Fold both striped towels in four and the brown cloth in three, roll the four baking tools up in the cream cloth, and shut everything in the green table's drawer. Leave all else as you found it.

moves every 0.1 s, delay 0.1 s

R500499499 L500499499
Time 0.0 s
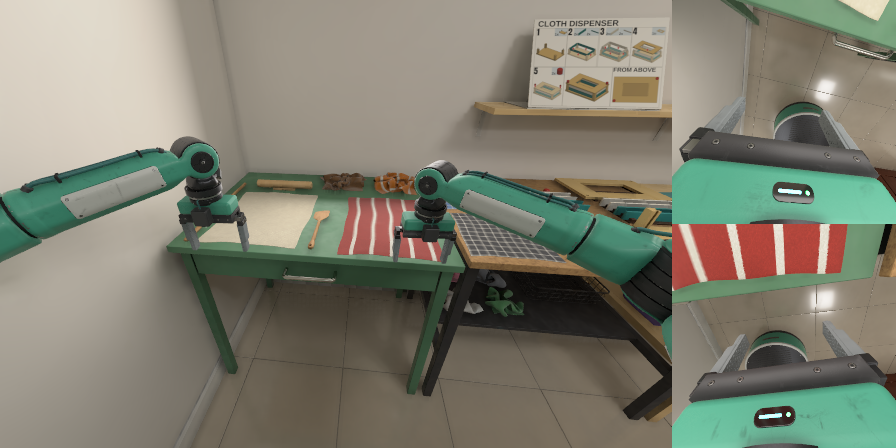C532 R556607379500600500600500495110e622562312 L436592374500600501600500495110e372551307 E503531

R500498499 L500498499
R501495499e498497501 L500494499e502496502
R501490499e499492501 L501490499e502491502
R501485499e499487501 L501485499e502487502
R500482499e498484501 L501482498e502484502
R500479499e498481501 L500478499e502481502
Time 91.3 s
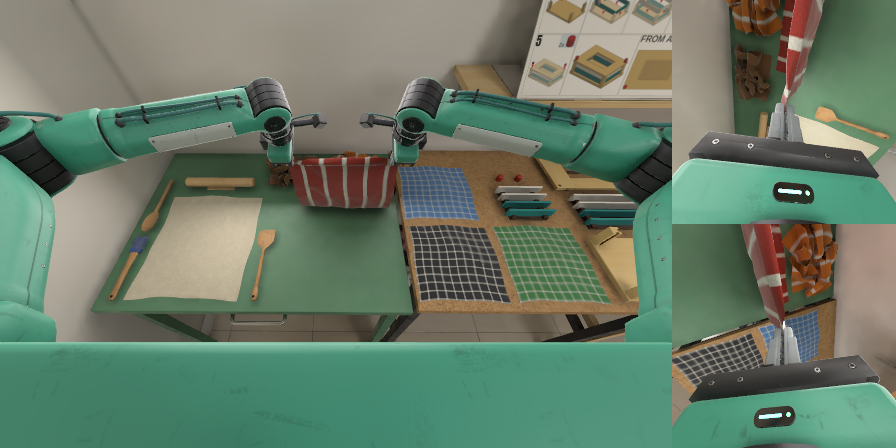C555 R542619379501593537501463593002e625565317 L473619380500593536499536407003e389565321 E500555

R500522475495500500500 L500522476496500500500
R500522476496500500500 L499523476496500500500
R499523477496500500500 L499523476495500500500
R499523476495500500500 L499523476495500500500
R500522476495500500500 L500522476495500500500
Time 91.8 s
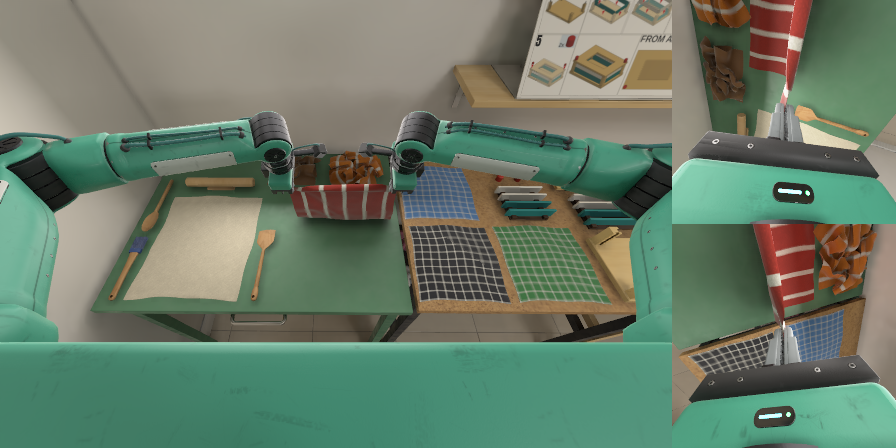C555 R542632367501596529501471596002e627571314 L473632368500596528499528404003e386571319 E500555

R500522476495500500500 L500522476495500500500
R500523476495500500500 L500523476496500500500
R500523477495500500500 L500523477496500500500
R500523476495500500500e500509497 L499522476495500500500
R500522476496500499500 L499522476495500500500
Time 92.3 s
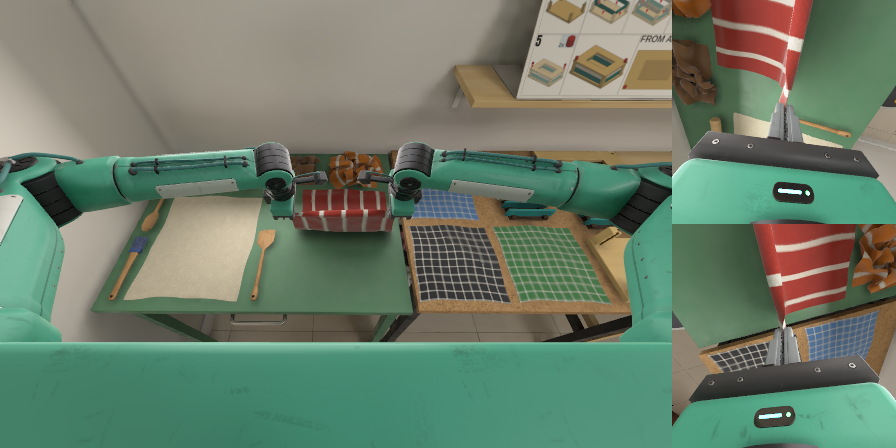C555 R541643356500598521501479598002e628577312 L473643357501598521499521402003e385577317 E500555

R500522477496500500500 L499522476495500500500
R499523477495500500500 L500523476495500501500
R500523476495500500500 L500522476496500500500e502509498
R500522476496500500500 L500522477496500500500e500509497
R500522477496500500500 L499522477496500500500
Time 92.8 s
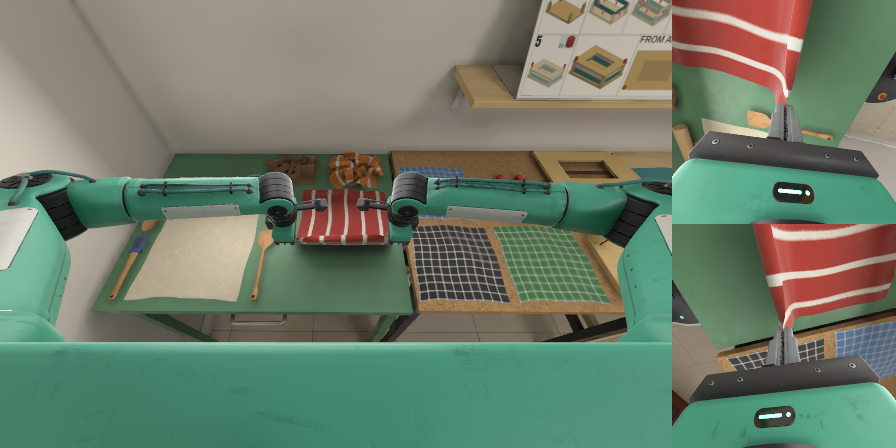C555 R541656344501599513501487599002e628582310 L473656345500599513499513401003e385583315 E500555

R500523477496500500500 L499523476496500500500
R499523476496500500500 L499522476496500500500
R499521476496500500500 L500522476496500500500
R500522476496500500500 L500522476496500500500
R500522475496500500500 L500521475496500500500
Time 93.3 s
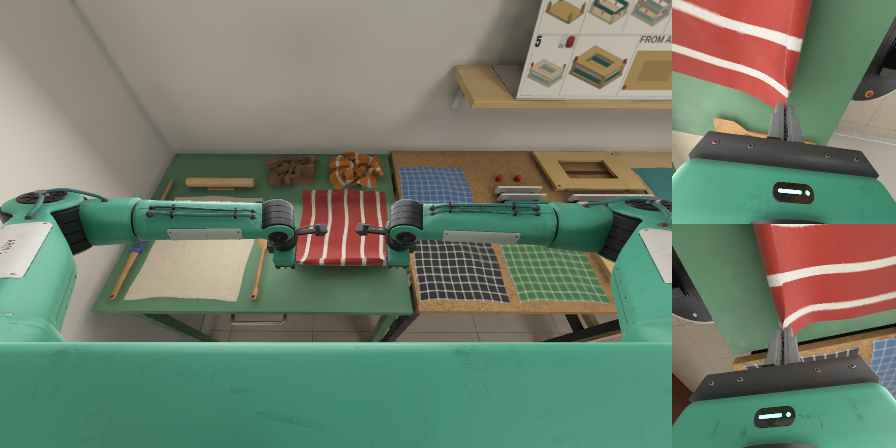C555 R541668332501600506501494600002e628589307 L473668333500600505499505400003e385590312 E500555

R500520475497500500500e499509496 L499520475496500500500
R500517477497500500500 L500517477497500500500
R500513481 L500514480
R500510485 L500510485499500500500
R500507489499500500500 L499507489
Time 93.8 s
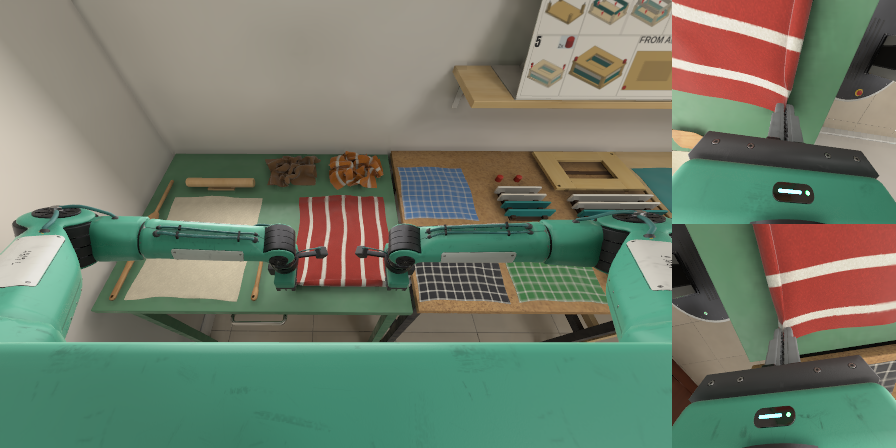C555 R541678321500600501501499600002e628595304 L473678322500600500499500400003e385596309 E500555

R500503493 L499503494
hold
hold
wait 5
R500496497 L500495498
R500492495 L500492496
